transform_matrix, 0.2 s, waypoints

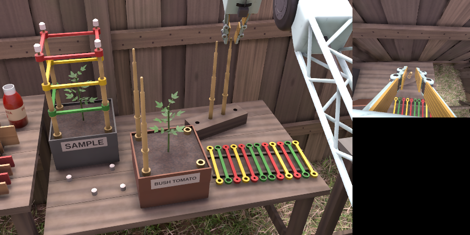R 511 -1133 435, 17 -40 -90, -92 -39 0, 30. Base. Camera 289 210 1000, 26 -77 -58, -95 -33 1
matrix: 0.352 -0.920 0.170 0.511 -0.828 -0.391 -0.401 -1.133 0.435 0.000 -0.900 0.435; gripper: 0.030
base: 0.000 0.000 0.000

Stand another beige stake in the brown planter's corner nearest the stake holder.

matrix: 0.352 -0.920 0.172 0.511 -0.827 -0.392 -0.404 -1.133 0.439 0.000 -0.898 0.388
